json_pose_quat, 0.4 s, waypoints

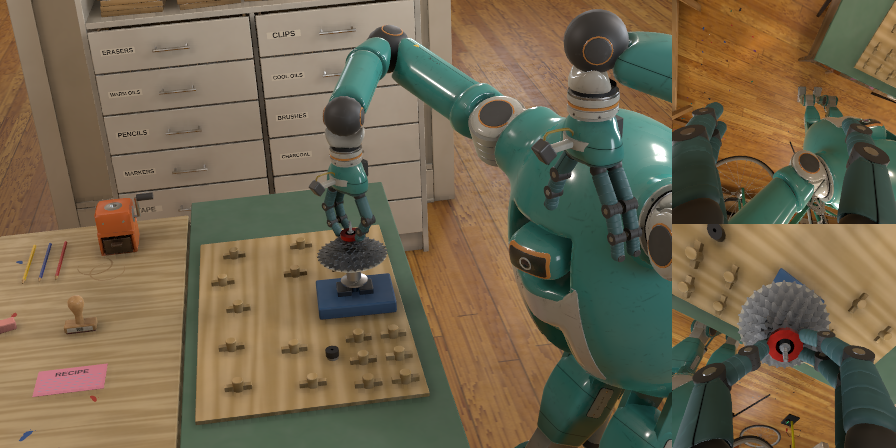R 339 -328 170, 0 -2 -100, 27 -96 2, 30, tips 0 -24 145, 12 24 146, -12 23 146. L 302 319 470, 0 0 -100, 0 -100 0, 126, tips 0 75 145, 12 -74 147, -12 -74 147. Base. Camera 1024 1226 1092, -34 -81 -47, -90 42 -7
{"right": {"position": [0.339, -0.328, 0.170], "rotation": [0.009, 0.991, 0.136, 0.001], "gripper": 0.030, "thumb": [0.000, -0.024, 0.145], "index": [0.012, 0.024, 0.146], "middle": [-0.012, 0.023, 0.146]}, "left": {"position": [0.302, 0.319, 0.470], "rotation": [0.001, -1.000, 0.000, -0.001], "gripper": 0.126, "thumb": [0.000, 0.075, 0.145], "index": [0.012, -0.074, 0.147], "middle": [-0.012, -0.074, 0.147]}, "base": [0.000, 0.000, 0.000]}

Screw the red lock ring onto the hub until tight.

{"right": {"position": [0.341, -0.328, 0.171], "rotation": [0.007, 0.988, -0.154, -0.001], "gripper": 0.031, "thumb": [0.000, -0.026, 0.145], "index": [0.012, 0.026, 0.146], "middle": [-0.012, 0.024, 0.146]}, "left": {"position": [0.302, 0.320, 0.470]}}
